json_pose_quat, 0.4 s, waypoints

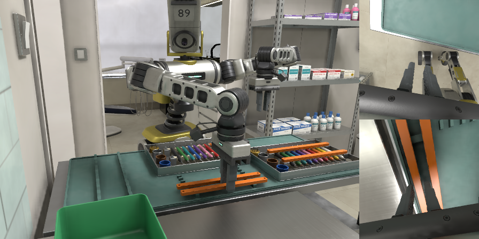R 605 -215 28, 0 0 -100, -98 21 0, 21. L 316 197 118, 0 0 -100, -21 -98 0, 19. Base. Camera 1096 -644 370, -83 49 -27, 50 86 0
{"right": {"position": [0.605, -0.215, 0.028], "rotation": [0.002, 0.627, -0.779, 0.000], "gripper": 0.021}, "left": {"position": [0.316, 0.197, 0.118], "rotation": [0.001, -0.994, 0.107, 0.000], "gripper": 0.019}, "base": [0.000, 0.000, 0.000]}

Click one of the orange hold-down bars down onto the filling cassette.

{"right": {"position": [0.604, -0.215, 0.030], "rotation": [0.002, 0.628, -0.779, 0.000], "gripper": 0.000}, "left": {"position": [0.316, 0.197, 0.117]}}
